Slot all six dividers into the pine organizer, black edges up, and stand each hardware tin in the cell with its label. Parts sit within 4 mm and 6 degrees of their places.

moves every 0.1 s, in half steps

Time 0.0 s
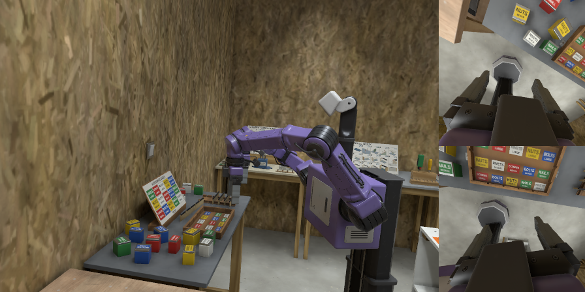C509 R531611685500600500487500599094e591587734 L517606591500600500487500599094e581539538

hold
R499500497500498500500
R495502487501492498500
R488506470502480496500
R478512445502466496500
R467520420502450496500
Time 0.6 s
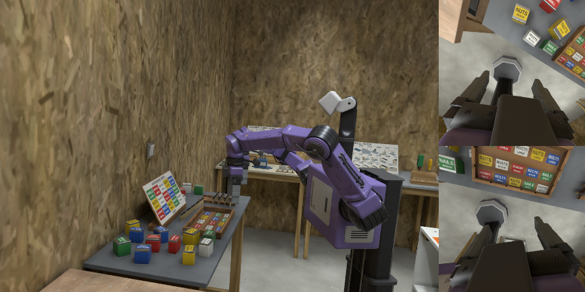C509 R529612681502600500479500598094e589583733 L517606591500600500487500599094e581539538

R458530398500436496500e436424454
R452542382499426497500e426420440
R449552374497422501500e423424430
R452556377496424505500e425438429
R460554390495432506500e434456433
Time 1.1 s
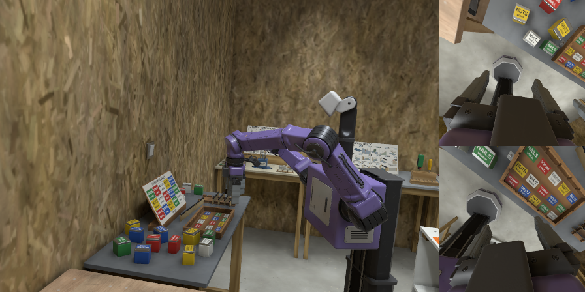C509 R521618662503600502441500581094e575569721 L517606591500600500487500599094e581540538

R471546413495444506500e450470447
R483532443496462505500
R492518470
hold
hold
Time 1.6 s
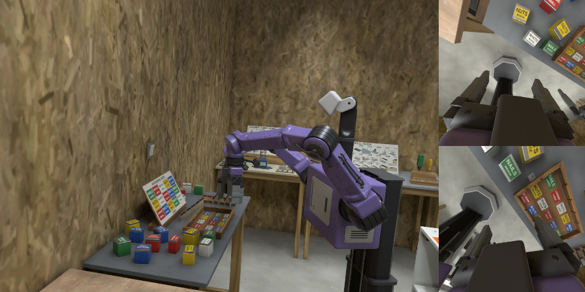C509 R517625648501600500420500560094e568565714 L517606591500600500487500599094e581539538

hold
hold
L499500497
L499500488
L496504467e497506470
L493508437501498498500e496514443
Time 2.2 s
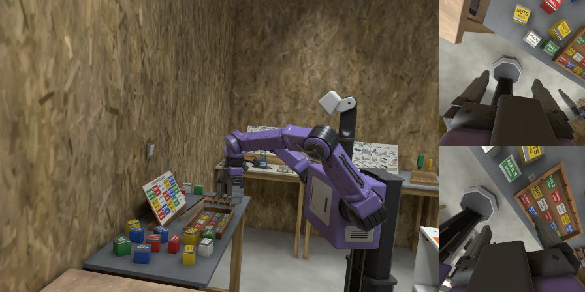C509 R517626648500600500419500559094e568565714 L517606590500600500487500599094e581539537

L491516403e495524413
L490526373e498534388
L491536352501498498500e503546368
L497546339501496498500e512558359
L506556334e521568359
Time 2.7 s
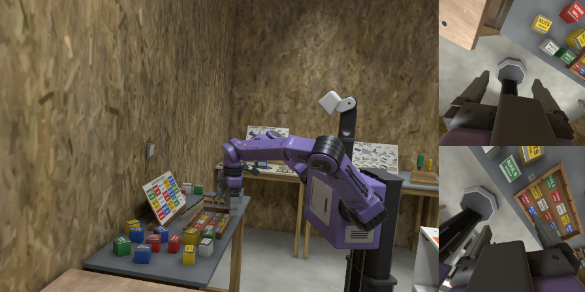C509 R517626648500600500419500559094e568565715 L515611566501600501486499599094e581546515

L512562340500494500500e531576366
L518564351497494501500e537576380
L521560373497494501500e539572399
L521550397497494501500e537560422
L517538426497496501500e530546446
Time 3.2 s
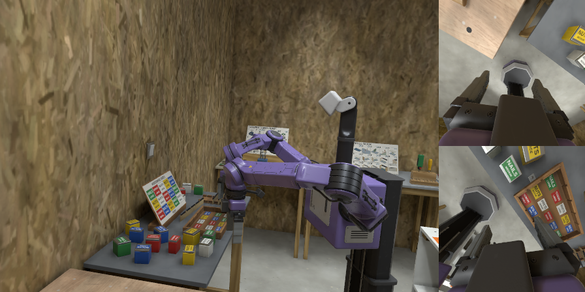C509 R517626648500600500419500559094e568565715 L518623538500600501482499598094e588560492

L512522457
L505510480
hold
hold
hold
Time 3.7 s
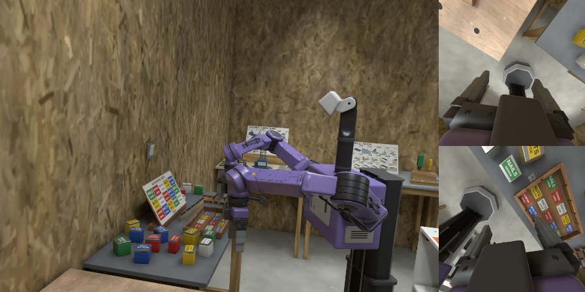C509 R517626648500600500419500559094e568565714 L519625533500600500481500598094e590564488

hold
B500500498
B500500492
B500500482
B500500471
R500500504 B500500461
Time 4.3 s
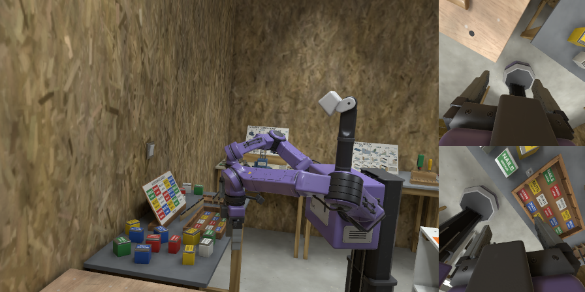C509 R519626653500600500422500563094e573565717 L516626538500600500485500599094e585564491

B500500453
L498500504 B500500445
B500500438
R502500501 B500500432
B500500426
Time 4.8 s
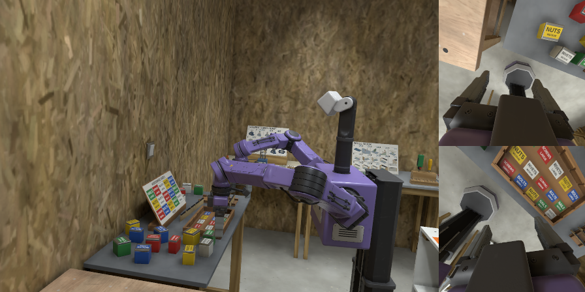C509 R529626674500600500434500575094e597565728 L506626560500600500503500600094e563564504

B500500421
B500500418
R502498501 L502498501 B500500416
R502498501500502500500 B500500414
B500500414
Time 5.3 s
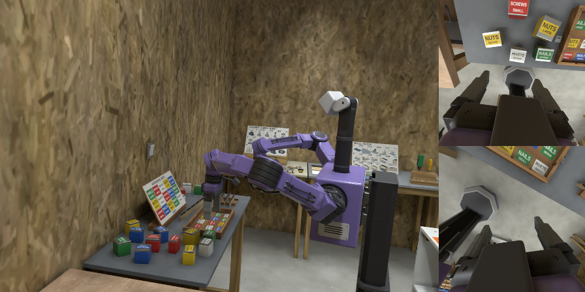C509 R553626701500600500459500591094e634565734 L498626600500600500532500595094e536564529

B500500416
B500500418
B500500421
B500500426
B500500432
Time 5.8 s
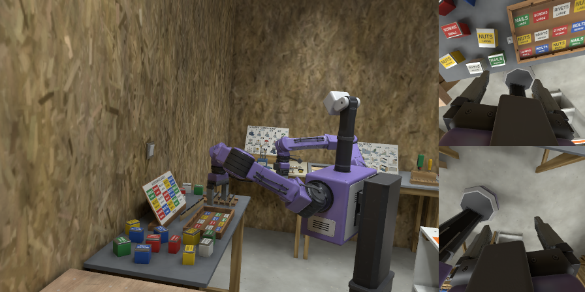C509 R588626723500600500491500600094e671565729 L503625644500600500560500580094e518564561

B500500439
R499500497 B500500446
B500500455
L499500497 B500500463
R498500499 B500500473
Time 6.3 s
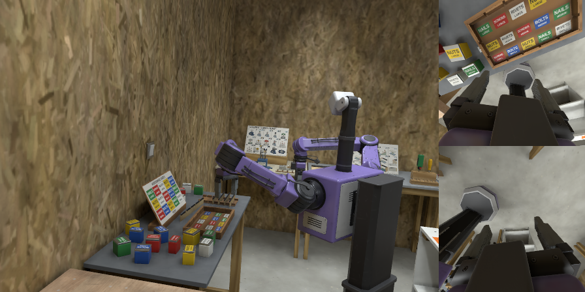C509 R610626730500600500509500600094e693565720 L513625667500600500574500568094e512564584

B500500482
R496500498500498500500 L497500496
B505500498
B514500501
L497502501 B525500500
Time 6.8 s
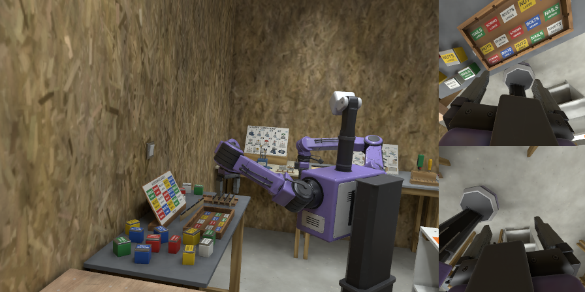C509 R613625731500600500512500599094e695565720 L514625672500600500576500565094e510564589

B536500500
B546500500
B555500501
B561500500
B566500500
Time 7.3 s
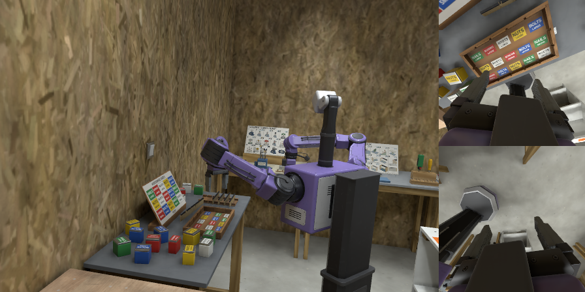C509 R598625751500600500511500599094e680565740 L498625692500600500576500565094e495564608

B569500500
R499500502 B571500500
R499500502 B570500500
B568500500
B563500500
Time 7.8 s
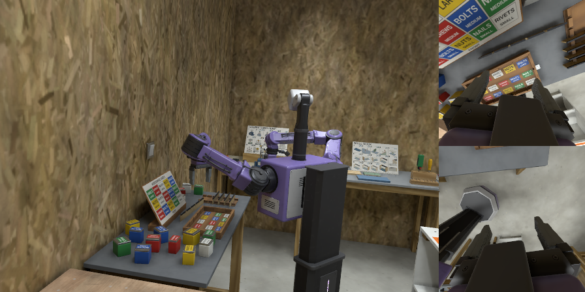C509 R576626780500600499511501599094e659565768 L476626721500600500576500565094e474564637

B557500500
B548500500
B539500500
B529500500
B519500500
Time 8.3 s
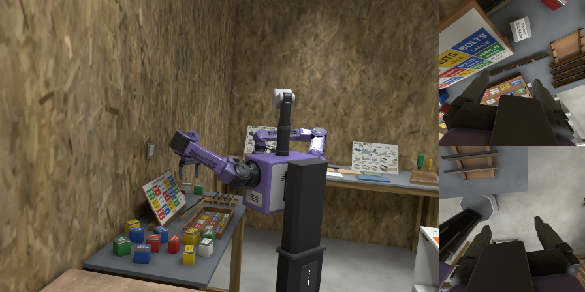C509 R562626798500600499511501599094e644565787 L463626739500600500576500565094e459564656

B508500501
B501500508
B499500520
R500498496 B500500536
L496502498 B500500549
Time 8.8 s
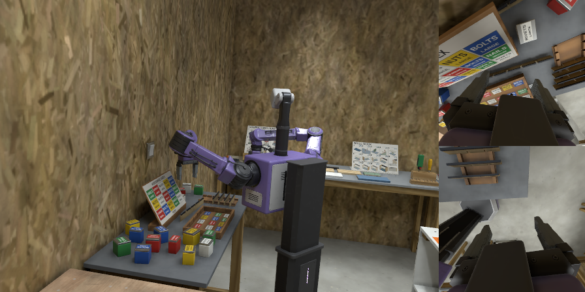C509 R555625799500600500506500600094e637565792 L459625734500600500572500569094e459564651

L494502499 B500500560
R496500500 B500500568
R499498497 L501498494 B500500575
B500500578
L499500497500498500500 B500500578
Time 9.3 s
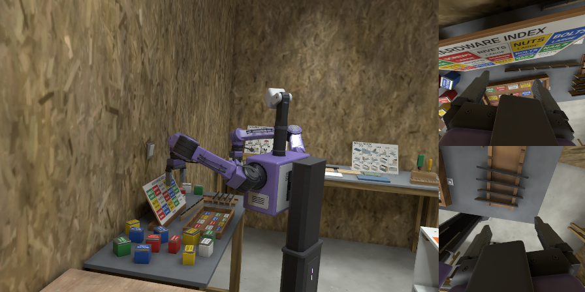C509 R524626788500600500482500598094e607565802 L447625702500600500553500585094e469564621

L498500499 B500500576
B500500571
B500500563
B500500552
L503500504 B500500540
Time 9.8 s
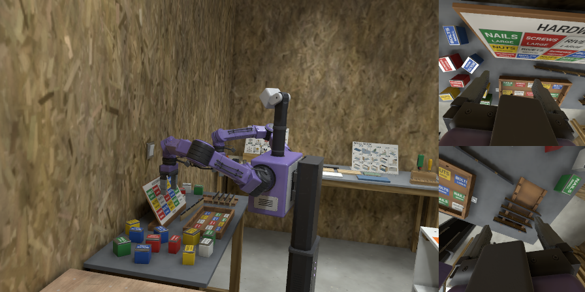C509 R499625771500600500459500591094e576565804 L445626668500600500531500595094e486564596

B500500526
R503500504 L500500504500502500500 B500500512
L500500504
hold
hold
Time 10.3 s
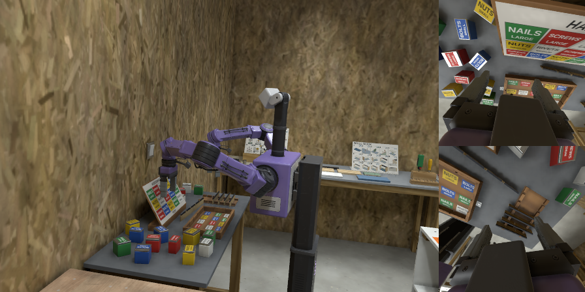C509 R495626767500600500454500589094e570565803 L446626663500600500527500596094e490564591

R500500500
L500500500
hold
hold
R491512487500492500460 L495496478
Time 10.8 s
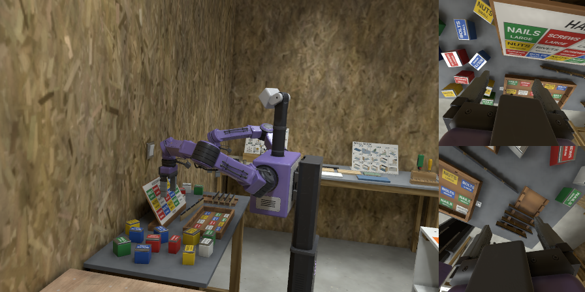C509 R495626767500600500454500589094e570565803 L445626663500600500527500596094e489564592

R479526470500480500460 L490492451
R464546445500466500460 L481484411
R449560425500454500471 L473480381e537528427
R439574409500444500500 L468476358e543538419
R434584402500438500500 L466474349e544544421
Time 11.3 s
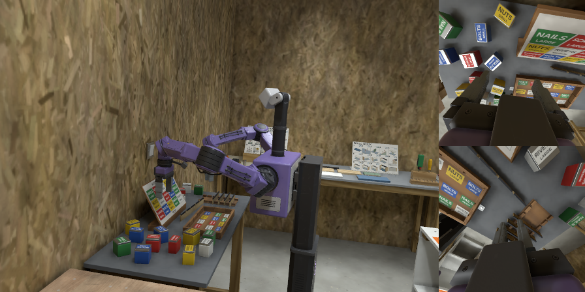C509 R488634758501600500436501577024e559565800 L442623647500600501527500596094e495567581

R432588397499436502500 L466474349
R432588397499434502500e391550446 L470476359
R434584402498438504500e401554444 L476480384
R441576410498444504500e413556445 L483486414
R452560428498454504500 L489492448
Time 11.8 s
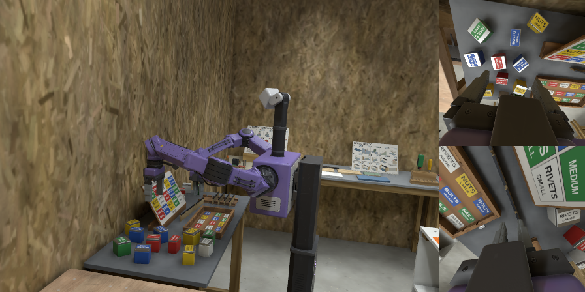C509 R475651738501600500410501544024e538574789 L436618621500600501527499596094e502574570

R465544448499466502500
R479526470499480502500
R490514484 L501498498
hold
hold
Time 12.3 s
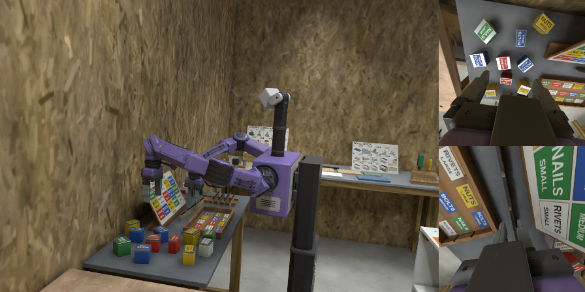C509 R470656732500600500405500530024e531578784 L435618618500600500527500596094e503575569

hold
hold
R500516500
R498532499
R497550501
R497554501
